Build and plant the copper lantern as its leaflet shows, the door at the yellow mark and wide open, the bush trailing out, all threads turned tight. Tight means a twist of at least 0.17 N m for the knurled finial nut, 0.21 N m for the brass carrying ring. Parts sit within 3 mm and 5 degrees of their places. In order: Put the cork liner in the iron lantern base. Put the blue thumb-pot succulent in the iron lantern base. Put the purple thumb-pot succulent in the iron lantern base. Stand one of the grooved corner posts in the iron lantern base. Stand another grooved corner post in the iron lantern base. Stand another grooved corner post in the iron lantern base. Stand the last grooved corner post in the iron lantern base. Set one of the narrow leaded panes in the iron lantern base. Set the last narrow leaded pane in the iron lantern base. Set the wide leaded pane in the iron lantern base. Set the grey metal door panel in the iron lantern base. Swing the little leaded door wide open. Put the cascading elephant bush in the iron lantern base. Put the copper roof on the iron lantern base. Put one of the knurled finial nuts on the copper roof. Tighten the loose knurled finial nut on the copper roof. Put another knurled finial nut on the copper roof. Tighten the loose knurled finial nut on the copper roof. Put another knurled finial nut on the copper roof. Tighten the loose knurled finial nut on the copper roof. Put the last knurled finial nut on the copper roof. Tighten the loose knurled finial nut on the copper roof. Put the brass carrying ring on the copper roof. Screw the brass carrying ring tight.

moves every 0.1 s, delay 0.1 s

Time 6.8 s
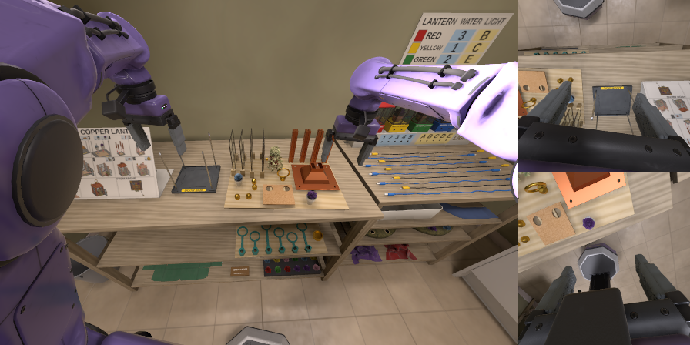C542 R561582353500600500599500483094e565520269 L437566343500600500401500516094e463511263 E510542

hold
R500498500 L500498500
R500492500e500492500 L500492500e500492500
R500483500e500483500 L500483500e500483500
R500474500e500475500 L500475500e500475500
R500469499e500473500 L500469499e499473500
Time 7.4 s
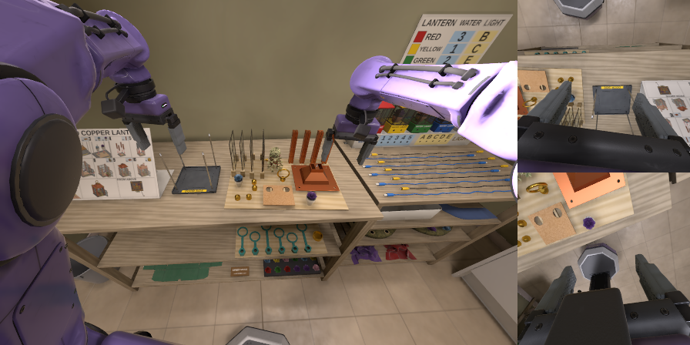C542 R561582353500600500599500483094e565520269 L437566343500600500401500516094e463511263 E510542

R500469499e500473499 L500469499e498473499
R500471500e500474499 L500470500e499474499
R500474500e500475500 L500474500e500475500
R500475500e500475500 L500475500e500475500
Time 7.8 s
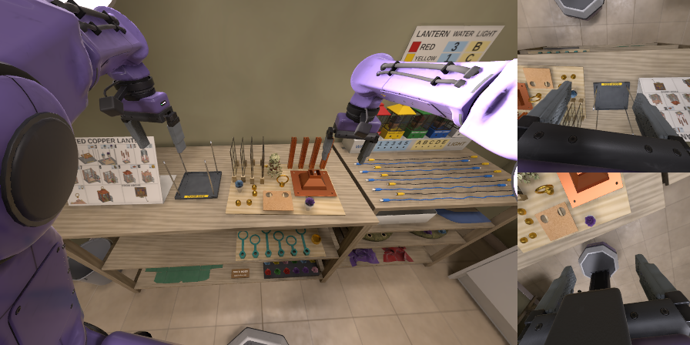C542 R561581353500600500599500484094e565520269 L437564343500600500401500516094e462511263 E510542

R500476500e500475500 L500476500e500475500
R500476500e500475500 L500476500e500475500
R500478500e500475500 L500478500e501475500
R500484500e500478501 L500484500e502478501
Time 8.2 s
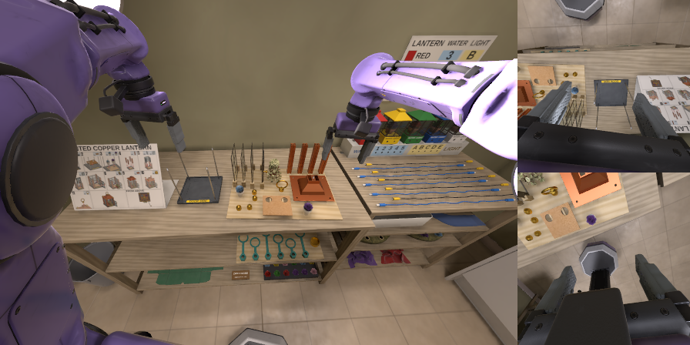C542 R561581353500600500599500483094e565520269 L437564343500600500401500516094e462511263 E510542

hold
hold
R500500500
hold
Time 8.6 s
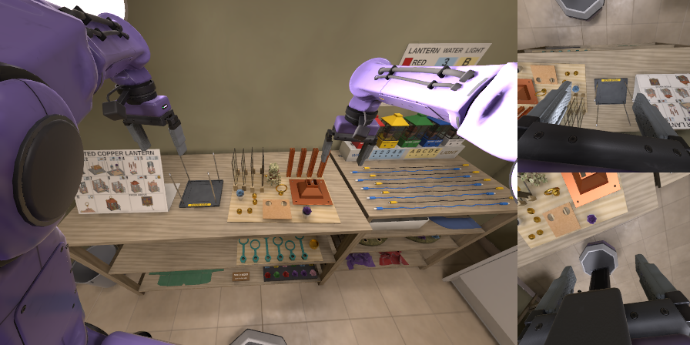C542 R561583353500600500599500484094e565521269 L437566343500600500401500516094e463511264 E510542

hold
hold
hold
Le491496497
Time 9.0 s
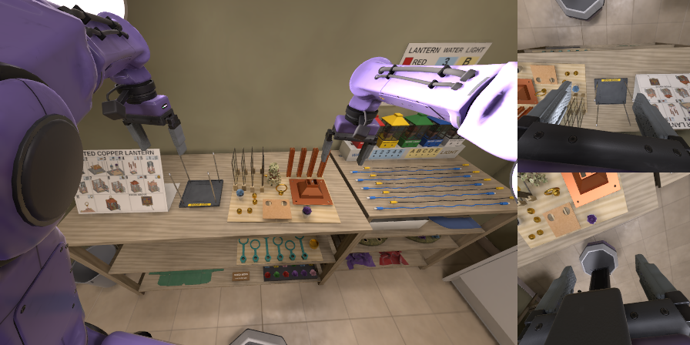C542 R561582353500600500599500483094e565521269 L437566343500600500401500516094e463511263 E510542

Le483493495
hold
Le489496497
hold
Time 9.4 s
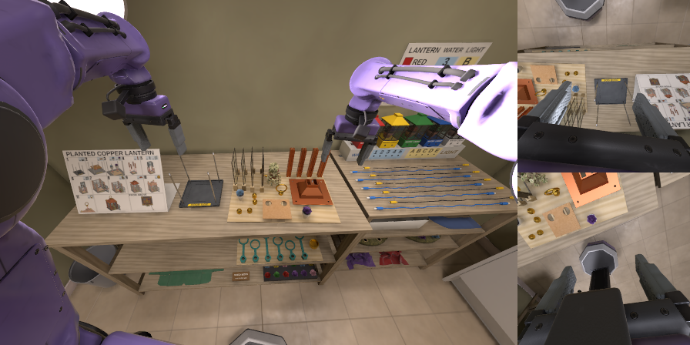C542 R561582353500600500599500483094e565521269 L437566343500600500401500516094e459509262 E510542

hold
hold
B500500499
B502500494
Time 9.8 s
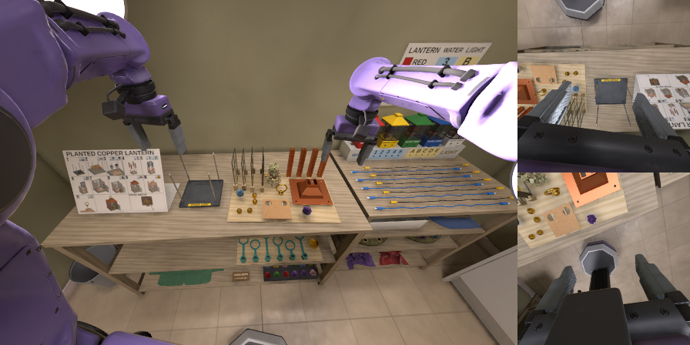C542 R561583353500600500599500483094e565521269 L437566343500600500401500516094e457509262 E510542

B506500486
L500500500 B509500476
L502500502 B512500467
R503501501 L503500502 B516499459
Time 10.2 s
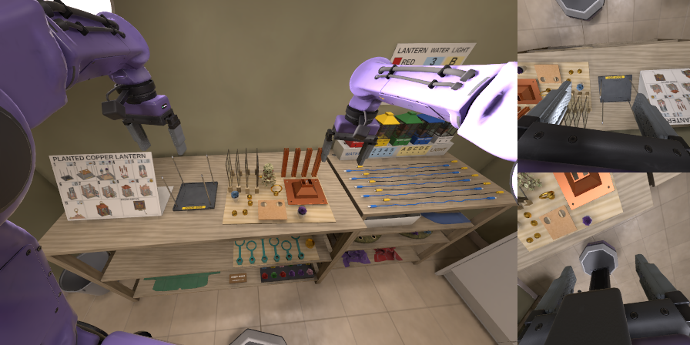C542 R562582353500600500599500483094e565521270 L437566343500600500401500516094e457509261 E510542

L503500501 B519499452
B521499445
R502500500 B523499439
B526498433
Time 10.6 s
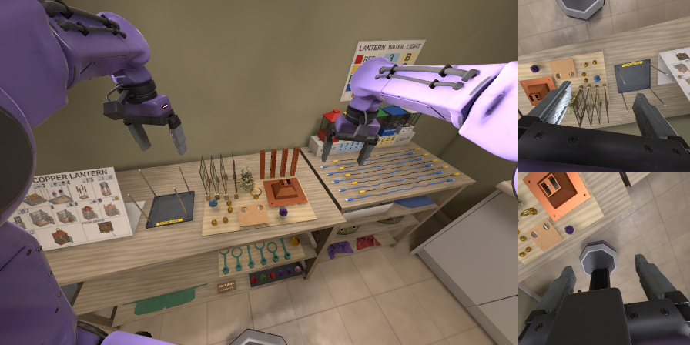C542 R562582353500600500599500483094e564520269 L437566343500600500401500516094e457509260 E510542

B528498428
L502500501 B530498424
B531498421
L502499500 B532497417
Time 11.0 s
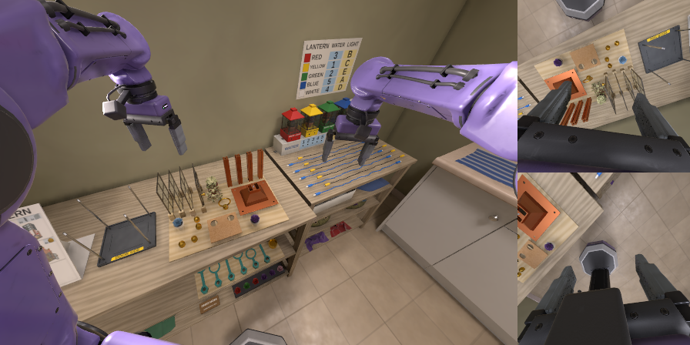C542 R562582353500600500599500483094e563520269 L437566343500600500401500516094e456509259 E510542

R501500499 B532497415
B533497416
B533497417
B532497417
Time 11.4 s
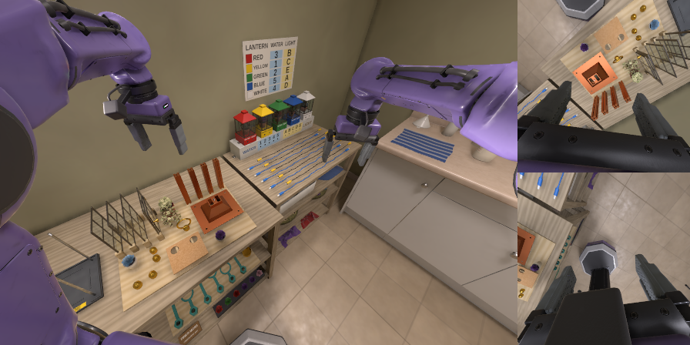C542 R562582353500600500599500483094e563520269 L437566343500600500401500516094e456509259 E510542

L500500500 B531497419
B530497423
B529498426
B527498431
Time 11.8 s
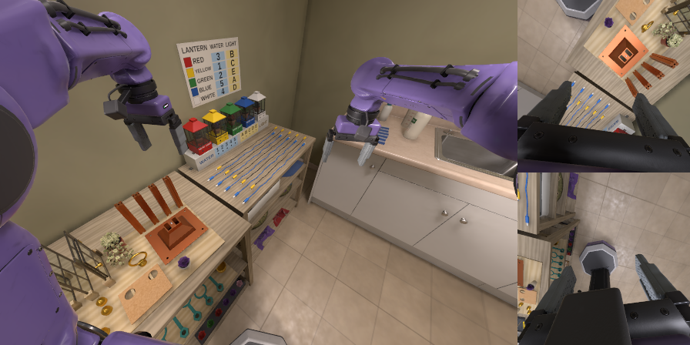C542 R562583352500600500599500483094e564520269 L437566343500600500401500516094e456509259 E510542

B525498435
R499499499 B523498441
B520498448
R499499499 L499499498 B517499456
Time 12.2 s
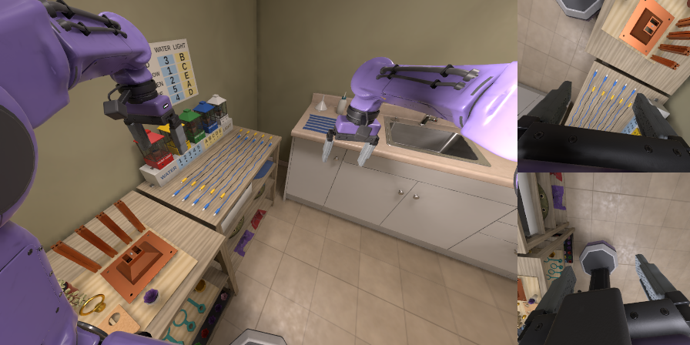C542 R562583352500600500599500483094e564520269 L437566343500600500401500516094e456509260 E510542

B514499463
R498499499 B511499471
L498500499 B508499478
L498500499 B505499487
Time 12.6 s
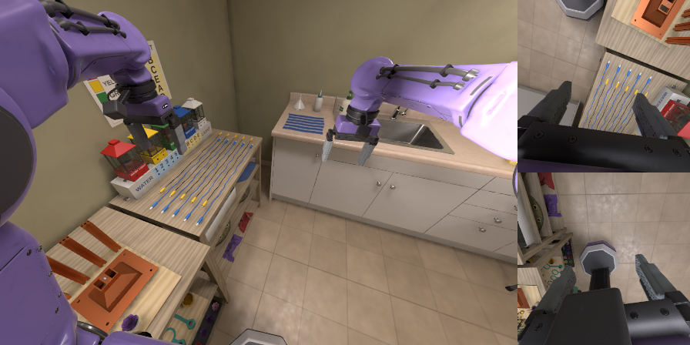C542 R562582353500600500599500483094e564520269 L437566343500600500401500516094e457509261 E510542

R498500499 B502499495
B500499504
R498499499 B499499513
B499499521
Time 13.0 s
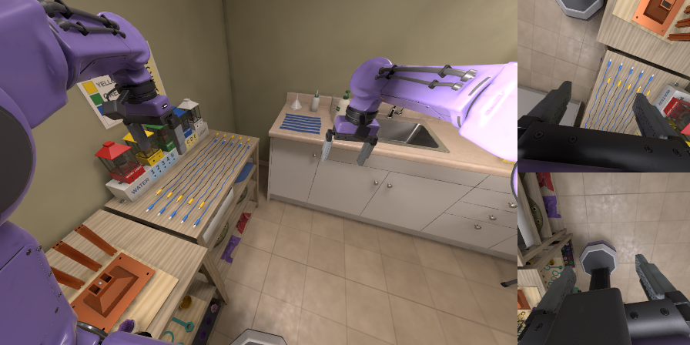C542 R561583353500600500599500483094e565520269 L437566343500600500401500516094e457509262 E510542

L498500499 B500499529
R499500501 B500499537
B500499545
R498500501 B500499552
